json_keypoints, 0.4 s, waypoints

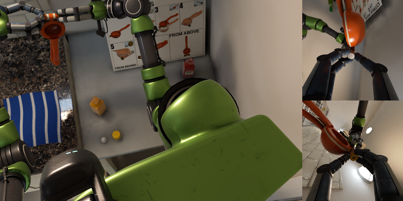R 633 -195 486, 28 92 26, -69 1 72, 9, tips 0 -13 145, 12 12 146, -12 13 146. L 655 -139 508, -33 -91 -26, 94 -34 2, 3, tips 0 11 145, 12 -13 146, -12 -6 146. Base. Camera 8 -57 1347, 26 -20 -94, -61 -79 0
{"right": {"points": [598.7, -305.6, 454.7, 642.8, -195.1, 476.1, 622.9, -195.0, 496.9], "thumb": [0.0, -13.3, 144.7], "index": [11.5, 12.0, 145.9], "middle": [-11.5, 13.4, 146.3]}, "left": {"points": [694.0, -29.5, 538.7, 665.8, -142.7, 508.0, 643.8, -134.7, 507.6], "thumb": [0.0, 11.1, 144.6], "index": [11.5, -13.2, 145.7], "middle": [-11.5, -5.8, 145.5]}, "base": [0.0, 0.0, 0.000]}

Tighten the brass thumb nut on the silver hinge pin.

{"right": {"points": [598.5, -305.6, 454.7, 642.7, -195.1, 476.3, 622.0, -195.0, 497.6], "thumb": [0.0, -14.7, 144.7], "index": [11.5, 13.5, 145.9], "middle": [-11.5, 15.0, 146.3]}, "left": {"points": [693.6, -29.3, 537.7, 663.8, -142.1, 507.9, 645.0, -135.3, 507.7], "thumb": [0.0, -6.8, 135.7], "index": [11.5, 7.7, 135.7], "middle": [-11.5, 2.3, 142.0]}, "base": [-0.7, -0.3, 0.000]}
